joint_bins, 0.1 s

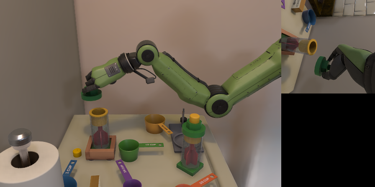R joints 46 -1 85 -69 -68, 749 -186 220, 61 -54 -58, 66 75 0, 26, tips 15 17 124, 15 73 125, 6 45 63, -10 44 56. Torso joints 696. Base. Camera 605 606 553, -2 -91 -41, -100 2 0

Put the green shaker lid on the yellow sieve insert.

123 122 135 126 123 29 128 128 128 128 128 128 128 128 128 128 128 128 128 128 128 128
